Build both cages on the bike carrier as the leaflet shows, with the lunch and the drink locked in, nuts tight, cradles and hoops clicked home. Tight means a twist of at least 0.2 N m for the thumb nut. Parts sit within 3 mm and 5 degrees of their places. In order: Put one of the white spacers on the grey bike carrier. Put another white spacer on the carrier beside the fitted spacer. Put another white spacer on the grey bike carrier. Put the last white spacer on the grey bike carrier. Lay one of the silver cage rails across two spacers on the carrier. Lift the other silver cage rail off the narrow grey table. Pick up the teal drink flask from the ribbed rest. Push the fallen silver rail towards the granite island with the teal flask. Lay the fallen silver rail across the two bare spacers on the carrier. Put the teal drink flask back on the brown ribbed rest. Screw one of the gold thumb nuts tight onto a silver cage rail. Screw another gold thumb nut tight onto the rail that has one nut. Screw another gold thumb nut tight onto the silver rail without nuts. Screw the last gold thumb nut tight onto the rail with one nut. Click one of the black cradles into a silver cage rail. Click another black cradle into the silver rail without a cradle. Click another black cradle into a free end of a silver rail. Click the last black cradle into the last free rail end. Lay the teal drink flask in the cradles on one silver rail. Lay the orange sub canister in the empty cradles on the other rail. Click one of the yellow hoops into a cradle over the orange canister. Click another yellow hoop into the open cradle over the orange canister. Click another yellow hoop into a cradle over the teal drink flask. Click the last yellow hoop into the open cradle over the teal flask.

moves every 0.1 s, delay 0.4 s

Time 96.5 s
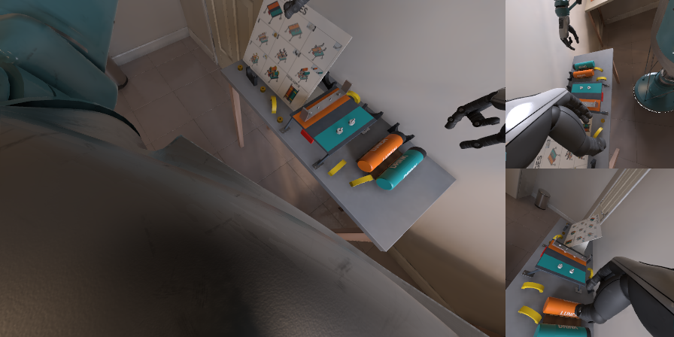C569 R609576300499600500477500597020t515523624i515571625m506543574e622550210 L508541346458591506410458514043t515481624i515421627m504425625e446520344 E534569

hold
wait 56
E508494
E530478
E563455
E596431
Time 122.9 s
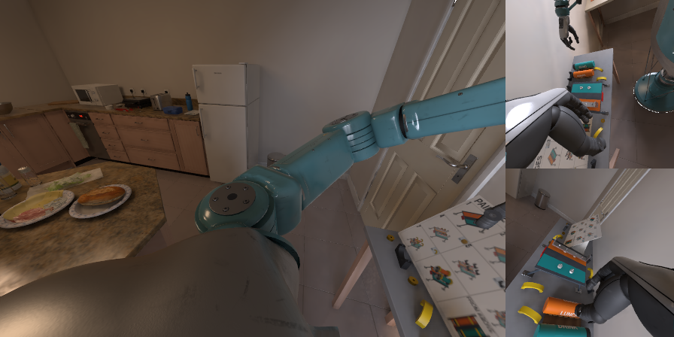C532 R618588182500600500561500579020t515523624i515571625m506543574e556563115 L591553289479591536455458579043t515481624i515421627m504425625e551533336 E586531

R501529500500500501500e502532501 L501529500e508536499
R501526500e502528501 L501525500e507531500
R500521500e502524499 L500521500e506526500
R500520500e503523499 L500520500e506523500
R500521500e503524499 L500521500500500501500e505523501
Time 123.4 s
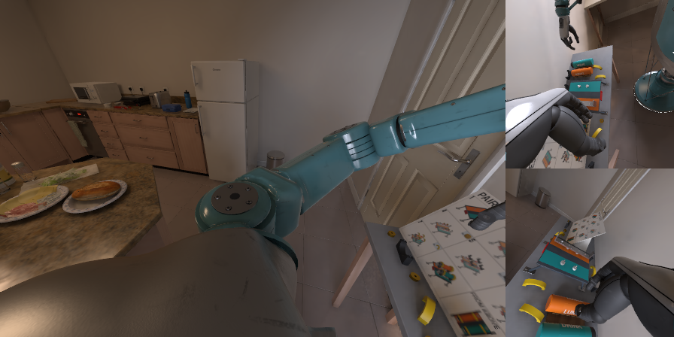C532 R615590181499600501561500579020t515523624i515571625m506543574e554567115 L589555288479591536455458579043t515481624i515421627m504425625e552540335 E586531

R500520500e503524499 L500520500e505521502
R500519500e503523498 L500519500e505520503
R500519500e504524498 L500519500e505520503
R500521500e503526499 L500521500e505522503
R500521500e503525499 L499521500e504522503
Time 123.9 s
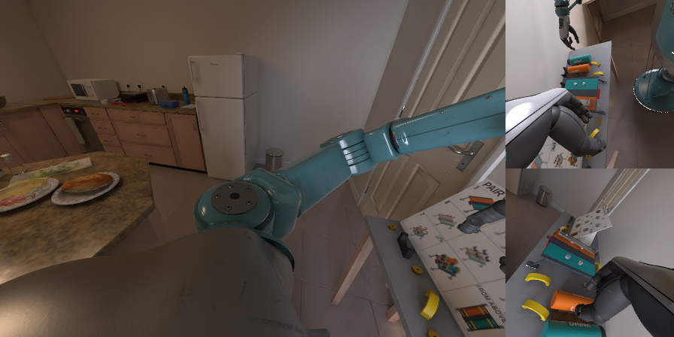C532 R612590181499600501561500579020t515523624i515571625m506543574e551569115 L585555288478591536455458579043t515481624i515421627m504425625e551542336 E586531

R499517500e503523499 L499517500e504519503
R499511500500500499500e505520499 L499511500500500499500e505515502
R499505500e504512499 L499505500e504509501
Re502504500 L499501500
hold
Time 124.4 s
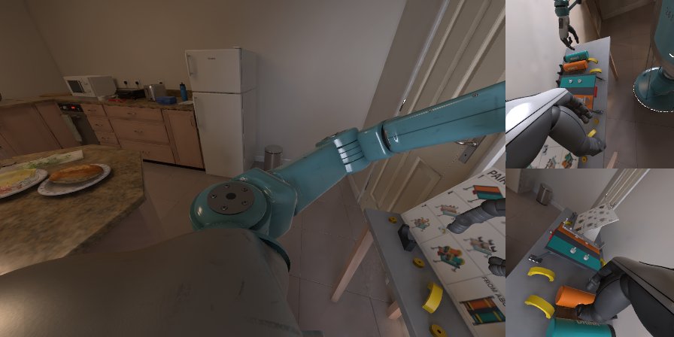C532 R607590181499600501561500579020t515523624i515571625m506543574e549571114 L580555288478591536455458578043t515481624i515421627m504425625e548542337 E586531

hold
hold
hold
R500500500
hold
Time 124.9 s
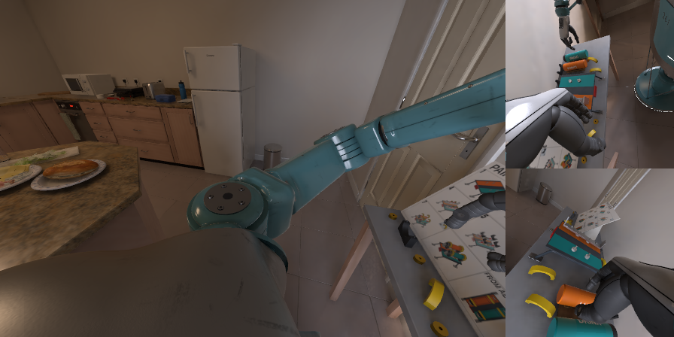C532 R605587180500600501561500579020t515523624i515571625m506543574e548571113 L578552287479591536455458579043t515481624i515421627m504425625e548540337 E586531

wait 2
E491500
E471499
E442498
E411497
E383496
E361495
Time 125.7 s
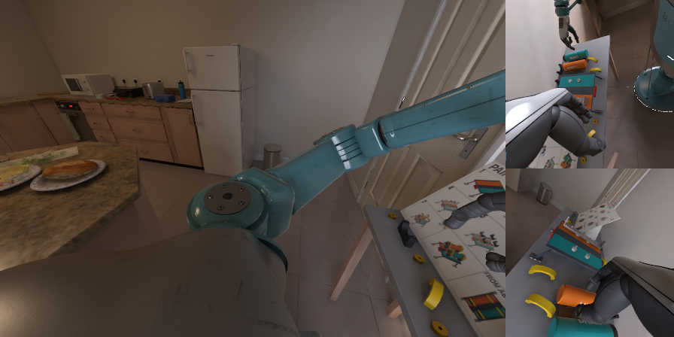C532 R606587182500600501560500580020t515523624i515571625m506543574e550571114 L577552289478591536453458578043t515481624i515421627m504425625e546540338 E585531

E347495
E342494
E347494
E360495
E380496
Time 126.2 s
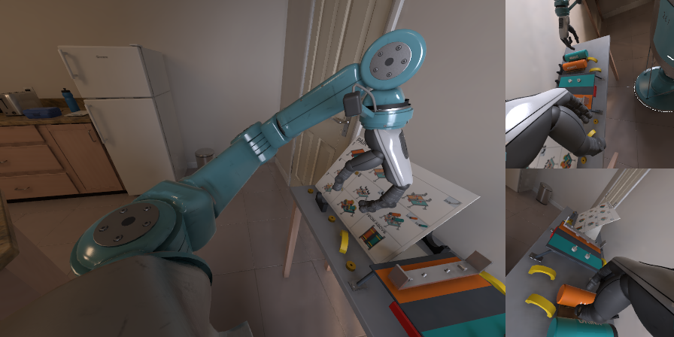C530 R613588246499600500508500600020t515523624i515571625m506543574e603571159 L532553321462591519419458541043t515481624i515421627m504425625e479541345 E552530

E408497
E440498
hold
hold
hold
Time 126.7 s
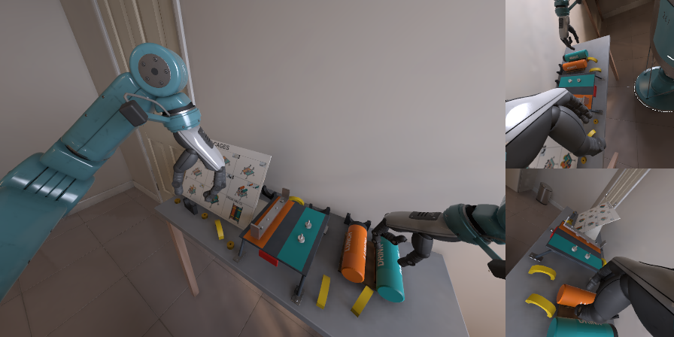C529 R567588320499600500435500576020t515523624i515571625m506543574e621572251 L457553316460591487414458472043t515481624i515421627m504425625e402542297 E508529

hold
hold
hold
hold
hold
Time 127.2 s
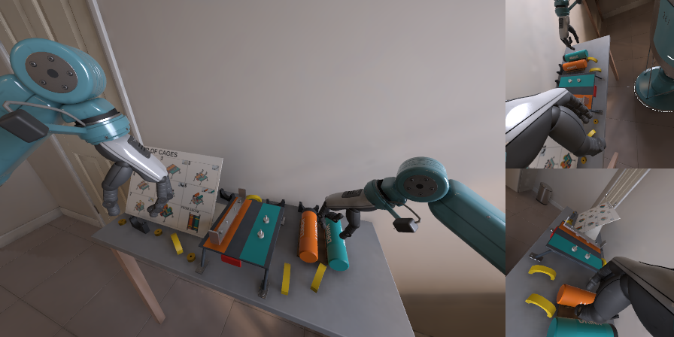C529 R552588330499600500424500566020t515523624i515571625m506543574e616572269 L443554309463591481419458459043t515481624i515421626m503425625e392542281 E499528

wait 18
Li498499499
Lt500501500i498497500m501500500
Lt500508501i498490501m501494501
Lt500519501i502479499m501484502
Lt500527500i503475496m501475501
Lt500524497i502480494m502475499
Lm502483498
Lt500506498
hold
hold
Rt500498500i500503500m500500501 Lm501499500
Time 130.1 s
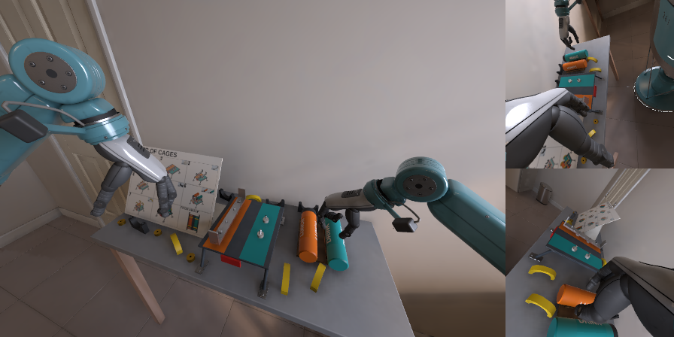C529 R552588330499600500424500566020t515523624i515571625m506543574e616572269 L443554309463591481419458459096t515509624i517395624m505399626e392542281 E499528

Rt500491502i500510502m499500512
Rt500482502i504522502m498514535
Rt500472500i505524501m498541548
Rt501477498i506519499m498560538
Rt500483497i506514497m502545518
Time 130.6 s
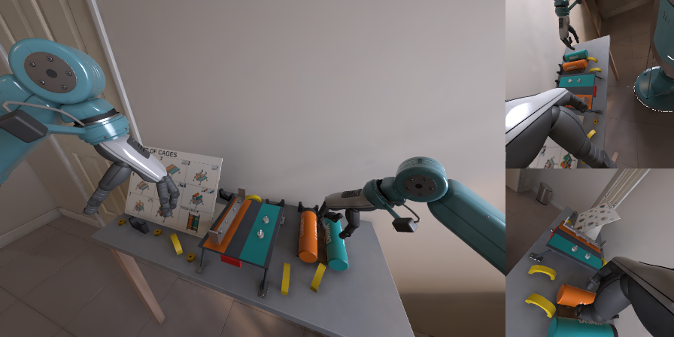C529 R552588330499600500424500566021t515522624i515572625m506543575e616572269 L443554309463591481419458459096t515513623i517394624m505394625e392542281 E499528

Rt500491497i504509497
Rm502512499
Rt500497499
hold
Rm500502500
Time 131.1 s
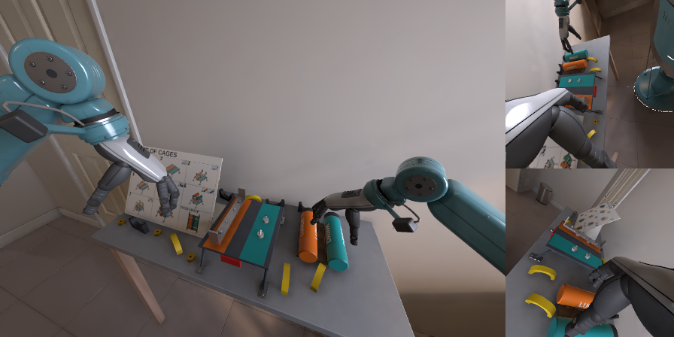C529 R552588330499600500424500566093t515492624i522601626m505597626e616572269 L443554309463591481419458459096t515513623i517394624m505394625e392542281 E499528

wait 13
Li500496498
hold
R502497503500499500500t500511502i500497500m500494500 Lt500495502i501500500m501505500
R506491508500496500500t500516502i500492500m500489500 Lt500489503m501503500
R513493515500491500500t500516501i500492499m500488500 Lt500496502i501499500m501501500
R521503523500487500500t500510500m500488500 Lt500495501m501501500
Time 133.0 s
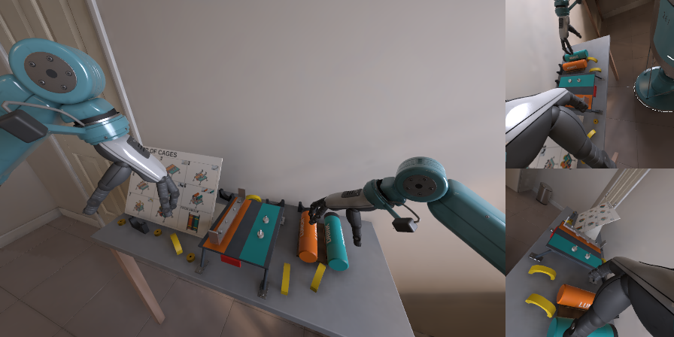C529 R552588330499600500424500566096t515487623i523602626m506606625e616572269 L443554309463591481419458459096t515513623i517394624m505394625e392542281 E499528

R526516528500485500500t500503500i501495499m500495500 L500500500t500490502i500501500m500505501
R525527527500485499500t500502500m500495500 Lt500480503i499506502m500510501
R521534524501486499500t500503500i500499500m500499500 Lt501470501i499512503m500515500
R517537522501487499500t500508500i500499500m500498500 Lt500510498i498497499m500498499
R513533518501489500500t500499500
